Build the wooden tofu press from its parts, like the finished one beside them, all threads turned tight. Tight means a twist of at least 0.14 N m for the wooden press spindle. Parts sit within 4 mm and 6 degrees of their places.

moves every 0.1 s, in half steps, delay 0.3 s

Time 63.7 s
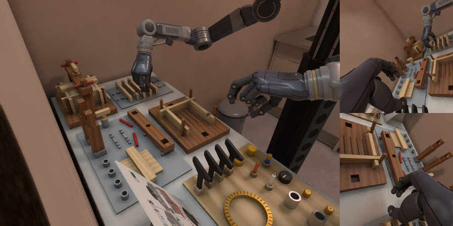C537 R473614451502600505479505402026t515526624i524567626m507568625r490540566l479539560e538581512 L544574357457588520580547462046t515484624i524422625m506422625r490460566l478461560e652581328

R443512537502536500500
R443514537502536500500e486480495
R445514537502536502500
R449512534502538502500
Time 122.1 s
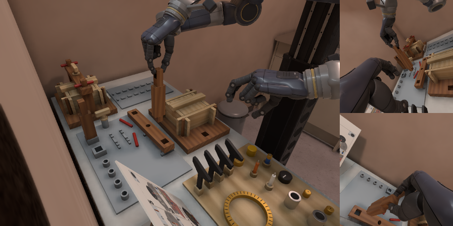C537 R496563389494599489416490446006t515532624i515561625m507545563r490542556l478542551e497553473 L544574357458589520580546462058t515490625i523417626m506417626r490460566l479461560e643592333

R597532526498500499500e501428498
R589548522496502499500e506428487
R570568518e505456483
R548580514496500499500e502500478
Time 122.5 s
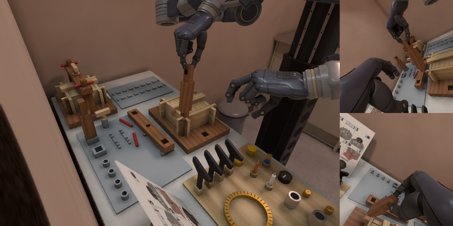C537 R518565394494599486416487447006t515532624i515561625m507545563r490542556l478542551e497538474 L544574357458589520580546462058t515490625i523417626m506417626r490460566l479461560e642592332

R527572508e499526481
R511554505496500499500e500528492
R503528503
hold
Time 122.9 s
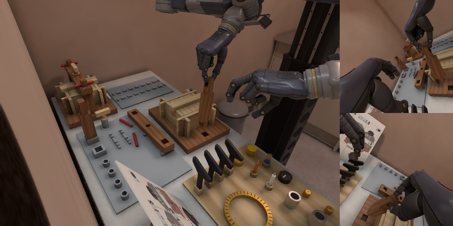C537 R530578397493599484416486448006t515532624i515561625m507545563r490542556l478542551e497533471 L544574357458589520580546462058t515490625i523417626m506417626r490460566l479461560e642592332

R503498503
hold
hold
hold
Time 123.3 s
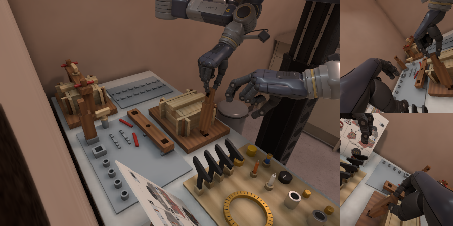C537 R532586397494598482416486448006t515532624i516561625m507545563r490542556l478542551e497537469 L544574357458589520580546462058t515490625i523417626m506417626r490460566l479461560e642592332

R498500501
R498500499
hold
hold
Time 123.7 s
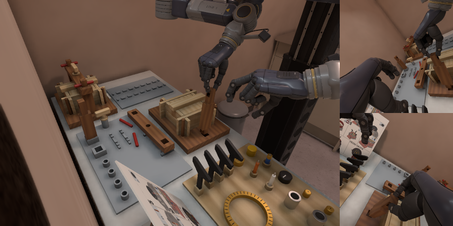C537 R532586397494598483416486448006t515532624i516561625m507545563r490542556l478542551e497537469 L544574357458589520580546462058t515490625i523417626m506417626r490460566l479461560e642592332

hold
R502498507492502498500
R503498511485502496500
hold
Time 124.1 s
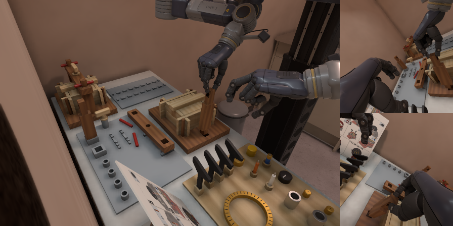C537 R532586397494598483416486448006t515532624i516561625m507545563r490542556l478542551e497537470 L544574357458589520580546462058t515490625i523417626m506417626r490460566l479461560e642592332

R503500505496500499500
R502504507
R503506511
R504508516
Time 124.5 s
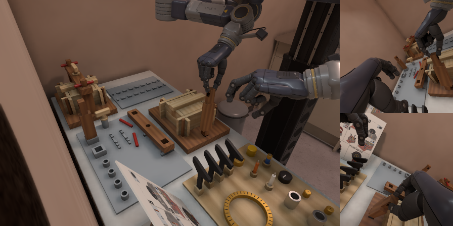C537 R532586398496597476415484450006t515532624i516561625m507545563r490542556l478542551e497539473 L544574357458589520580546462058t515490625i523417626m506417626r490460566l479461560e642592332

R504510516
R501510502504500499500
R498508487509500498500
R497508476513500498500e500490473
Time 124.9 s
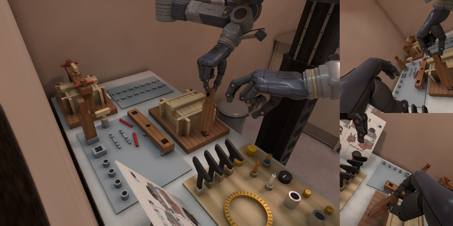C537 R532588400496597476415484450006t515532624i516561625m507545563r490542556l478542551e497541476 L544574357458589520580546462058t515490625i523417626m506417626r490460566l479461560e642592332

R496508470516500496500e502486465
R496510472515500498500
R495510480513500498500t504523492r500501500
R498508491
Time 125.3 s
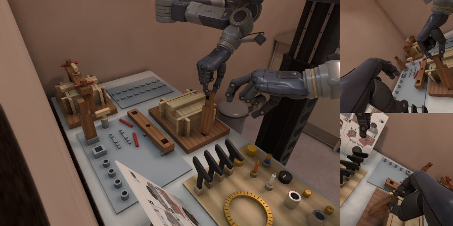C537 R532590398497598482415488449006t515532624i516561625m507545563r490542556l478542551e497540472 L544574357458589520580546462058t515490625i523417626m506417626r490460566l479461560e642592332

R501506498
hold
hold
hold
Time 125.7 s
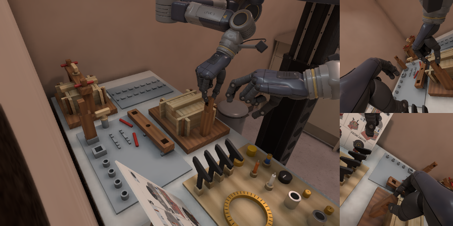C537 R531592393499600491414495448006t516532624i516561625m507545563r490543556l478542551e497539466 L544574357458589520580546462058t515490625i523417626m506417626r490460566l479461560e642592332

R501500502t502517494i503483494
Rt501506498i501494498
R501498502t500499500i500501500
R501496502t500498500i499502500
R499480502t500497500i499503500
